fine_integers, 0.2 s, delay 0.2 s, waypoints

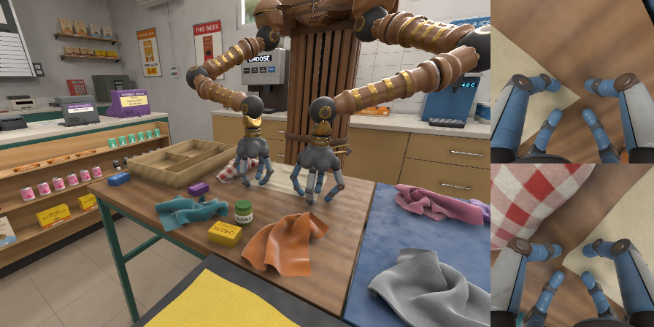R 578 -29 16, 0 0 -100, -2 100 0, 57, tips 0 -39 177, 38 0 176, 0 37 176, -36 0 176. L 570 215 17, 0 0 -100, -6 100 0, 64, tips 0 42 178, 41 1 177, -1 -42 177, -41 0 177. Base. Camera 1256 401 391, -77 -53 -36, -56 83 -2
57763,-2930,1613,-329,31392,-3,5666,0,-3894,17682,3770,-27,17627,-33,3732,17611,-3606,-1,17599,56988,21519,1694,867,-31378,46,6449,0,4247,17755,4140,62,17721,-56,-4162,17724,-4116,0,17732,0,0,0

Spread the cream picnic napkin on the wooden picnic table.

57556,-2786,1542,-337,31389,-37,6056,0,-3894,17882,3870,-27,17927,-33,3832,17911,-3806,-1,17899,56833,21390,1508,860,-31383,-1,5721,0,3847,17655,3641,-38,17621,45,-3662,17624,-3616,0,17632,-8,17,1
